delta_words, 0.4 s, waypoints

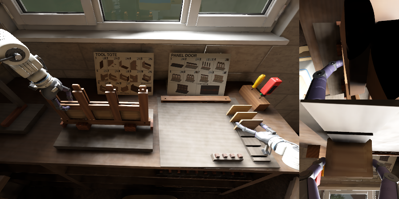R 542 588 379, 0 45 89, -100 0 1, 107, tips 0 -62 146, 0 61 148. L -383 445 403, 8 98 16, 3 -17 99, 20, tips 0 17 145, 0 -19 146. Base. Head 0 46. Camera 667, 0 72 69, 100 0 0

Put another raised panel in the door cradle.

R left 5 up 55 near 1 tipaway 1 ccw 1 close 15t500514502i500480502 L down 1 tipaway 0 open 13t500509500i500491500 B500500500
